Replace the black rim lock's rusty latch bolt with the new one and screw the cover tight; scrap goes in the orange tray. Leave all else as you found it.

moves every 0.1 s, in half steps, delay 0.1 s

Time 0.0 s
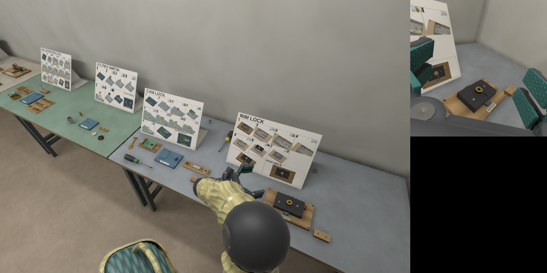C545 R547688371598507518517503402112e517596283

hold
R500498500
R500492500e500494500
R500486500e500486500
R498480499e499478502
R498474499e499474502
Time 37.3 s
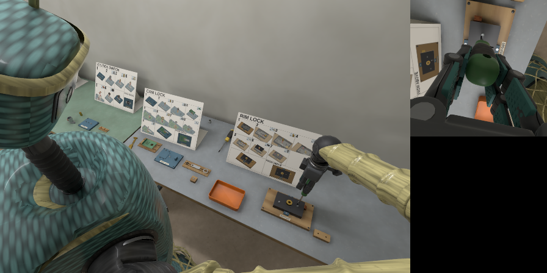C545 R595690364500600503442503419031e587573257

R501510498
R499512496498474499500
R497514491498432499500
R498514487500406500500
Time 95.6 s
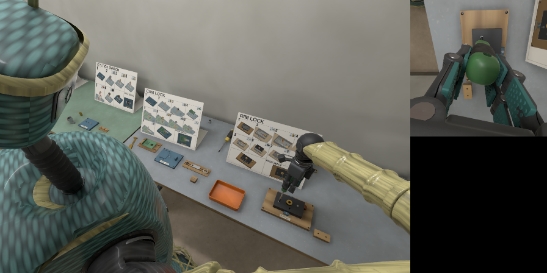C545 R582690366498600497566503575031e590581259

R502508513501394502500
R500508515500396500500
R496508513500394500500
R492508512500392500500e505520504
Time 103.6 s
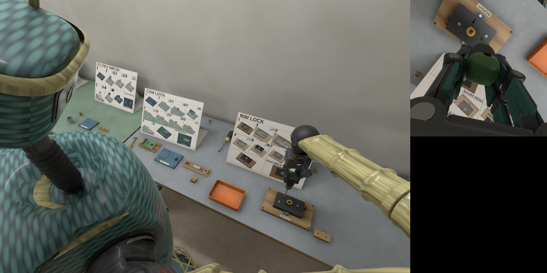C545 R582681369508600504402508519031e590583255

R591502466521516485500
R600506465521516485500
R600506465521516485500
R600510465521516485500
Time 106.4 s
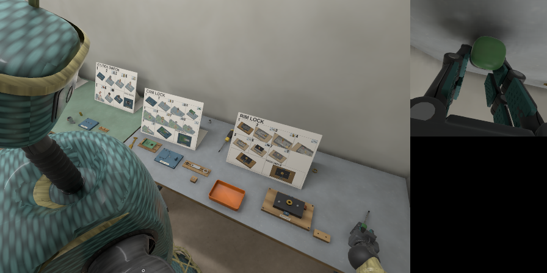C545 R657733331559557558430500571031e580639204

R498508501498500501518
hold
R499500502
R500498500
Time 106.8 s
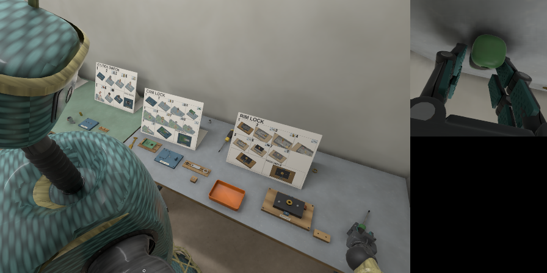C545 R657735330559557557430501571050e580640204

hold
hold
hold
R499472502
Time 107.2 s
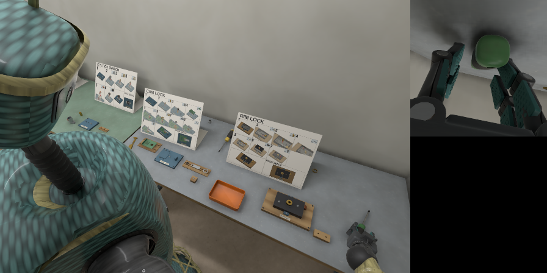C545 R657735330559558557430501571049e580639204

R498444501500500500492
R493428502500504506500e501450488
R486430506500508513500e504448495
R478446512500514523500e510444509
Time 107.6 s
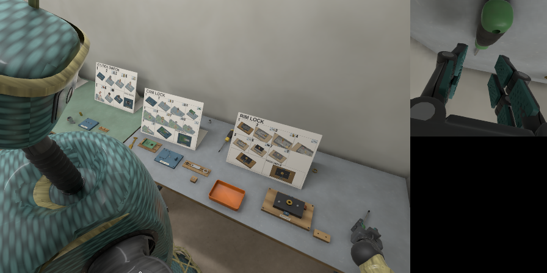C545 R656724331558559556431498573041e580633202

R467464519499518531500e513446519
R450480527499526539500e518458532
R435486535497532547500e520464539
R421492543496536549500
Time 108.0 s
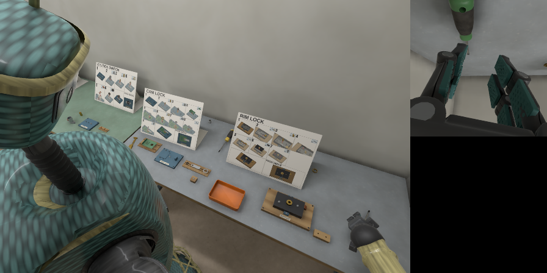C545 R648717335550572547447483583041e582622205

R411498549495536546500
R403500553492534541500
R399502554491534537500e523494563
R396502555490534533500e522500567
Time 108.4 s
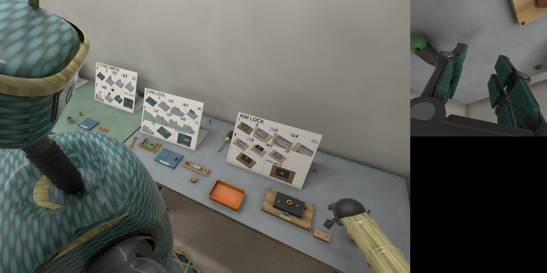C545 R629716345535587534477473594041e587617216

R396502555490534533500e522502573
R401502554488538532500
R406504551484542533500
R416504546483542530500
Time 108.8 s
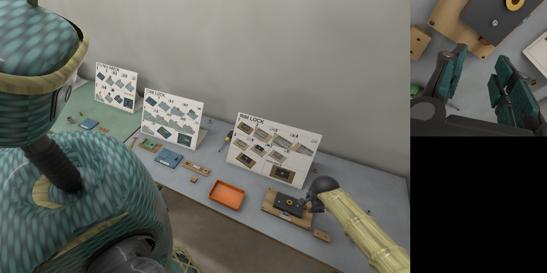C545 R607716357521596519509478597041e592617231

R425504541483542528500
R441508531484536527500
R458512523486530521500e505518554
R473524515490520514500
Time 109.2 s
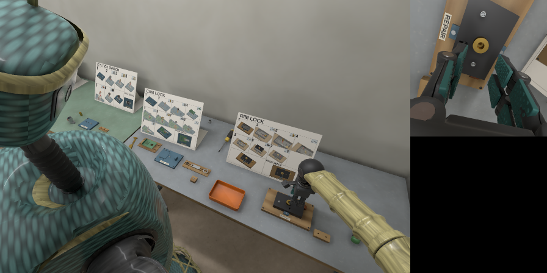C545 R593718364505600504539494592041e595617248

R483530508493512508500
R493518504
R498506501
hold
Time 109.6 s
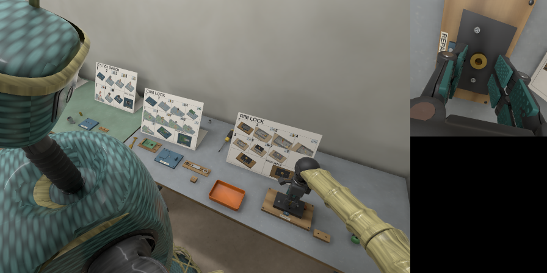C545 R590722366500600500547500588042e595621254

hold
R500514500500502500500
R502528499
R502532499
R500524500
